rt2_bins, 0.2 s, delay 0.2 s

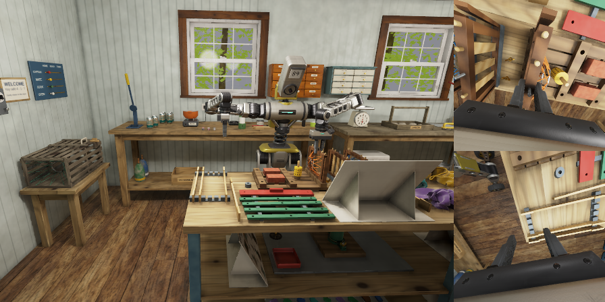R 358 -430 1091, 0 -1 -100, 100 2 0, 56. L 450 104 1013, 0 0 -100, 2 -100 0, 19. Base. Camera 1784 -455 1403, -96 3 -28, 2 100 1

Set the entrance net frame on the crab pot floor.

0 128 128 128 128 128 128 125 128 128 128 128 128 128 171 128 128 128
